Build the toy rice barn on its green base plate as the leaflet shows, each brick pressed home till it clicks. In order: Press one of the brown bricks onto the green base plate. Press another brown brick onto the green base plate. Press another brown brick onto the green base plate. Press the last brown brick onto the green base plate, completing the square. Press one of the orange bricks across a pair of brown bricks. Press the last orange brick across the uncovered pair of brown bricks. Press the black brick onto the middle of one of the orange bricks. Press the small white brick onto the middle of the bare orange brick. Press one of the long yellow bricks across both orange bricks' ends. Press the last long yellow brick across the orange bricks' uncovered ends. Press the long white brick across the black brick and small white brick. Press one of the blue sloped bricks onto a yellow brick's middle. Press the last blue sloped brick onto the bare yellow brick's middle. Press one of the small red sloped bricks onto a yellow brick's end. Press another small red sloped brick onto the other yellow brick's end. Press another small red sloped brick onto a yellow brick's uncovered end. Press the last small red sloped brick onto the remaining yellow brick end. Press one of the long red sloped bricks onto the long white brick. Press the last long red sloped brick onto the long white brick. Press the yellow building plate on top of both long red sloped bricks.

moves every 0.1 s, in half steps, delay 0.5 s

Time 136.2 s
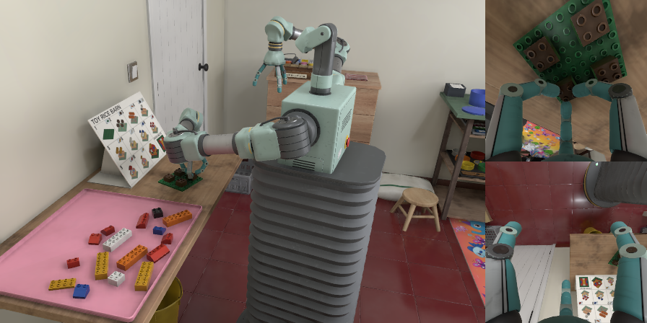C526 R537618686500600500431500428142t500418647i571541647m429541647e603580693 L456695614499600501416499554023t500519631i517490631m483490631e457634544

L502496496t500501500i501500500m499500500
L502494496t500502500i501499500m499499500
L502490496t500500499i500500499m500500499
L502484496t500501500i501499500m499499500
L502476493t500503500i503498501m497498501
L502468476500502500500t500504501
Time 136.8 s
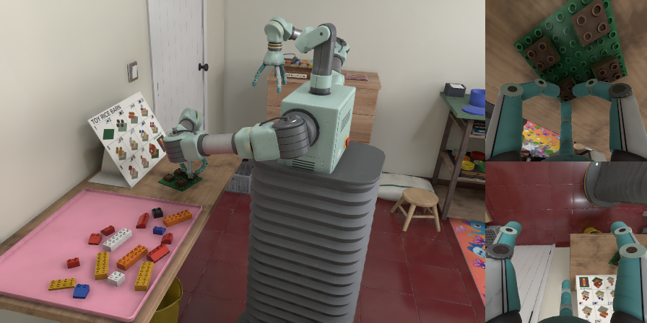C526 R537618687500600500431500428142t500418647i571541647m429541647e603580693 L456694614500600500416500554023t500520632i517491631m483490631e457633544

L502458453500506500500i503498502m497498502
L499454417500510500500t500502501m498499501
L501456386500514500500
L500468359500516500500i501499500
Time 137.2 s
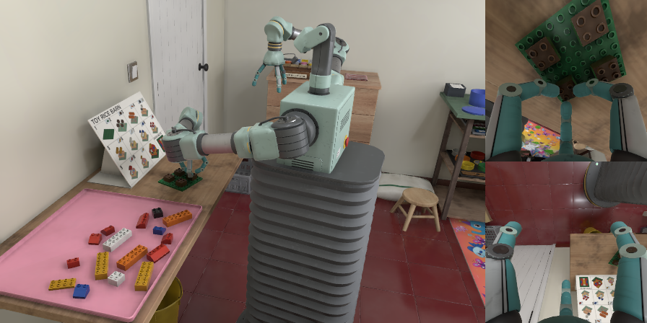C526 R537618687500600500431500428142t500418647i571541647m429541647e603580693 L456693614500600500416500554024t500521631i518490630m482490630e456632543

L500478346500518500500e480492356
L501488340499518498500
L502494342499518498500
L502498342499518498500
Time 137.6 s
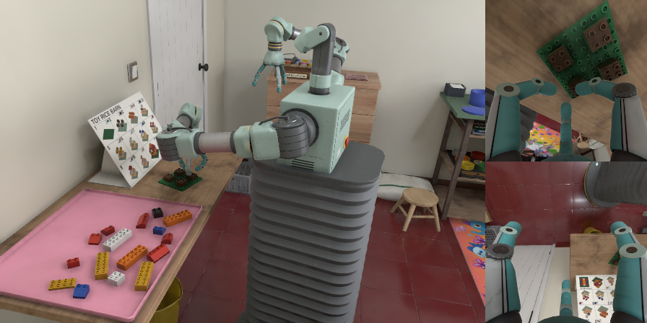C526 R537618687500600500431500428142t500418647i571541647m429541647e603580693 L456687606499600500418499557032t500524632i521488632m479488632e453629537

L502500342499518498500
L502500345499518498500
L501500353500518500500
L501504376500516500500
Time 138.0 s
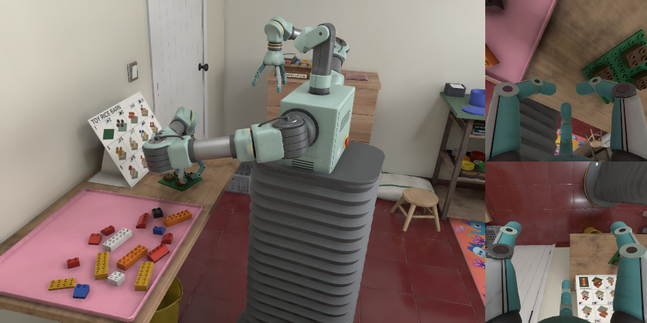C526 R537618686500600500431500428142t500418647i571541647m429541647e603580693 L455683580499600500424499565033t500525633i522487632m479488632e449626513

L501508403500512500500
L501514436499508498500
L502518463
L501514484
